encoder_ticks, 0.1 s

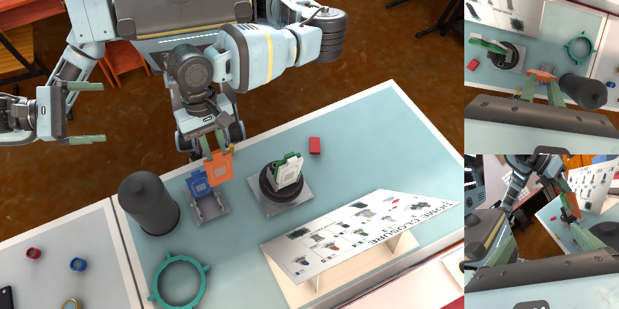R joints 72 41 3 112 -55 90 -10, 422 -223 348, -2 97 -23, 95 -5 -31, 110. L joints 142 11 -85 85 -89 100 -93, 544 22 304, 33 9 -94, 26 -97 0, 23. Torso joints 373. Base. Camera 901 32 951, -47 3 -88, 16 99 -5
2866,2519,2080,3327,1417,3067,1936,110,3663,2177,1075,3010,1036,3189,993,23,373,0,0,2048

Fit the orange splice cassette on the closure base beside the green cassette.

2866,2519,2079,3327,1417,3068,1936,110,3683,2271,1060,3090,1059,3184,986,0,373,0,0,2048
